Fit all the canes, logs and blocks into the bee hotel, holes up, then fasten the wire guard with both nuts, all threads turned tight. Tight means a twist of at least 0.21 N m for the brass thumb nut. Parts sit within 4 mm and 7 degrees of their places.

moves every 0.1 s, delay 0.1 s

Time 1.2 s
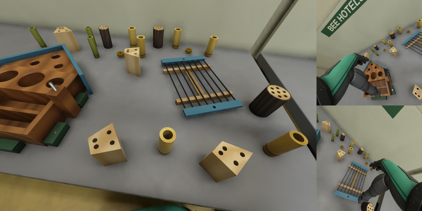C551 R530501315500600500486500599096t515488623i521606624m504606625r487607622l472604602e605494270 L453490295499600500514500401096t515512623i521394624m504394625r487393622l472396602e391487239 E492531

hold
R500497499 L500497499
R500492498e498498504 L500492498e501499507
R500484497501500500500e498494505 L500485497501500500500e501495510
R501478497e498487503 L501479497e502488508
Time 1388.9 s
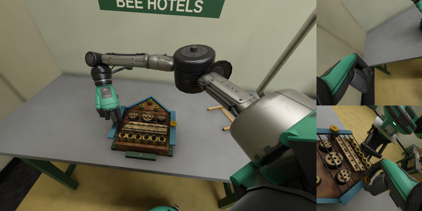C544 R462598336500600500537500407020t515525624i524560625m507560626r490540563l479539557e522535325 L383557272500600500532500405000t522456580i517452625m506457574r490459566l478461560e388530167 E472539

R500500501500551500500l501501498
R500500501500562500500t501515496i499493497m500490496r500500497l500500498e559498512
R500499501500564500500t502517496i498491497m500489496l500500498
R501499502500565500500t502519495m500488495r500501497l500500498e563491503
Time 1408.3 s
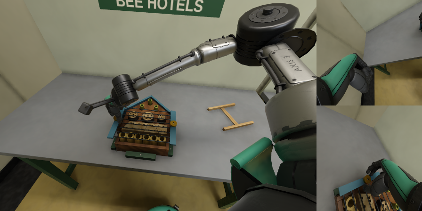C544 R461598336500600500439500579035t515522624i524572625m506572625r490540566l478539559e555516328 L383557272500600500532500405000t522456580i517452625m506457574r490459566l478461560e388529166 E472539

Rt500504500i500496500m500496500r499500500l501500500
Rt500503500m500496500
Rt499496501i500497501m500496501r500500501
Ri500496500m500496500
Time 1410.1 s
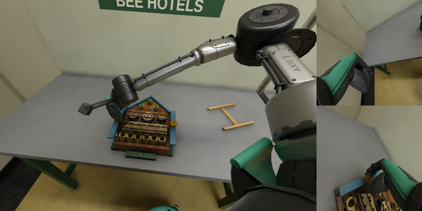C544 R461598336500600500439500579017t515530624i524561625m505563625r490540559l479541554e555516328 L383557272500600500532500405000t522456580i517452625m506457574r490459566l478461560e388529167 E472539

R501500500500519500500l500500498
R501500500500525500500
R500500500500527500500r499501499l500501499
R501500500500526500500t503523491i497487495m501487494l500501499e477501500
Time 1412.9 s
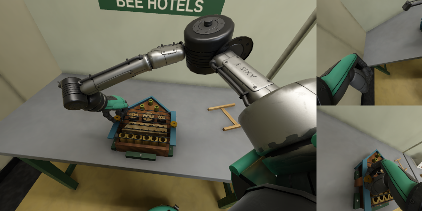C544 R462598336500600500557500582017t512530623i524561625m505563625r490543556l478542551e527522325 L383557272500600500532499405000t522456580i517452625m506457574r490459566l478461560e388529166 E472539

R502500499500508500500
R502500499500508500500t512531487
R502500499499509500500
R502500499499509500500
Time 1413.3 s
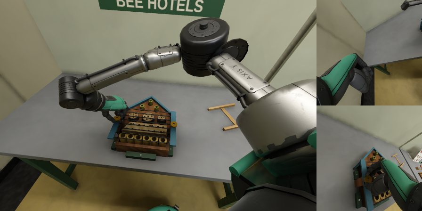C544 R461598336500600501566500576017t512530623i524561625m505563625r490543556l478542551e525523325 L383557272500600500532500405000t522456580i517452625m506457574r490459566l478461560e388529166 E472539

R502500499499509500500
R502500499500509500500
R502500499500509500500
hold
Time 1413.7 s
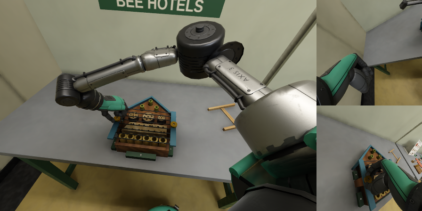C544 R461598336500600500574500567017t512530623i524560625m505563625r490543556l478542551e523524325 L383557272500600500532500405000t522456580i517452625m506457574r490459566l478461560e388529166 E472539

Rt514532486
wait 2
Rt508517495i498492497m500491496
Rt499500500i500499500m500499500
Rt500499500i500501500m500501500
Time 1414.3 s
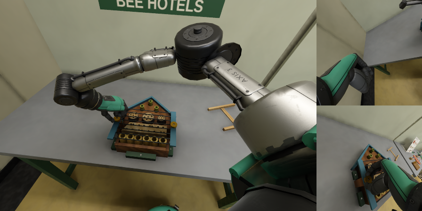C544 R461598336500600501577500564018t512529623i524560625m505563625r490543556l478542551e522525324 L383557272500600500532500405000t522456580i517452625m506457574r490459566l478461560e388529166 E472539

Rt500499500i500502500m500502500
Rt501499500i499502500
Ri500502500m500503500
Rt502493500i500510500m500508500r500498503l500499503
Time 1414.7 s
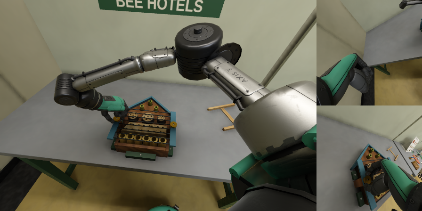C544 R462598336500600500577500564023t511526624i524563625m505565625r490543556l478542551e522525325 L383557272500600500532500405000t522456580i517452625m506457574r490459566l478461560e388529167 E472539

R500500500t503493500m501507500r500499503
Rt503495500m501505500r500498506l501498506
Rt502499500m501502500l501499504
R500496500l500500503
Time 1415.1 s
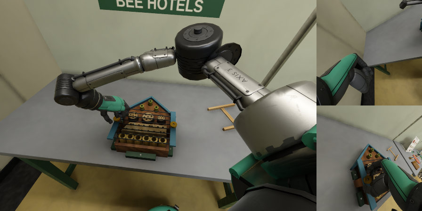C544 R462598336500600500577500564038t514519624i524572625m506572625r490542560l478540554e522525325 L383557272500600500532500405000t522456580i517452625m506457574r490459566l478461560e388529167 E472539

R499490501r500500502l500500502
R499479501500499500500t500495500i500506500m500506500r500500502e501483498
R501466499t500494500i500507500m500507500r500500502l501499502e502467495
R509460495r500500502l500500501e508455493 Le500501500
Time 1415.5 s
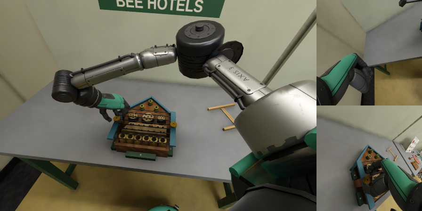C544 R461594336500600500577500564040t515519624i524574625m506574625r490541564l478540558e523522324 L383557272500600500532500405000t522456580i517452625m506457574r490459566l478461560e388529166 E472539

R522462490l500500501e517453492
R533468487r500499501e528459494
R539474485500500500500e533463493
R538479485e532473494
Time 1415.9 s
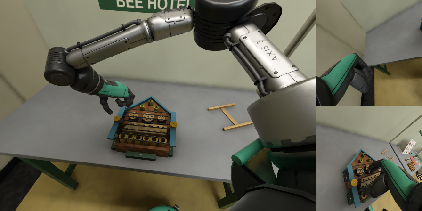C544 R469579333499600501577500564051t515514624i524580625m506580625r490541565l478539559e530505322 L383557272500600500532500405000t522456580i517452625m506457574r490459566l478461560e388530167 E472539

R532483487e529482496
R524487490
R515491493
R508496496
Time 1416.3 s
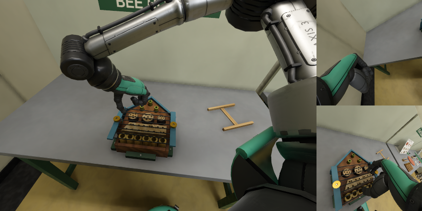C544 R482572328499600501577500564051t515514624i524580625m506580625r490540566l478539559e542496320 L382557272500600500532500405000t522456580i517452625m506457574r490459566l478461560e388530167 E472539

hold
R501499500
hold
hold
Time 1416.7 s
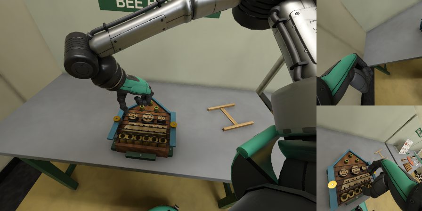C544 R484571327499600500577500564051t515514624i524580625m506580625r490540566l478539559e544496320 L383557272500600500532500405000t522456580i517452625m506457574r490459566l478461560e388530167 E472539

hold
hold
hold
hold
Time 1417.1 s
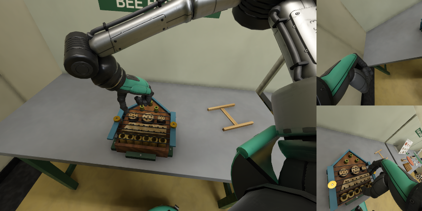C544 R484571327500600500577500564051t515514624i524580625m506580625r490540566l478539559e544496320 L383557272500600500532500405000t522456580i517452625m506457574r490459566l478461560e388530167 E472539

hold
hold
hold
hold
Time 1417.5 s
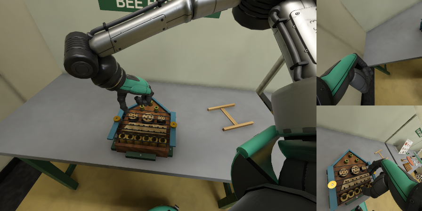C544 R484571327500600500577500564051t515514624i524580625m506580625r490540566l478539559e544496320 L383557272500600500532500405000t522456580i517452625m506457574r490459566l478461560e388530167 E472539

done
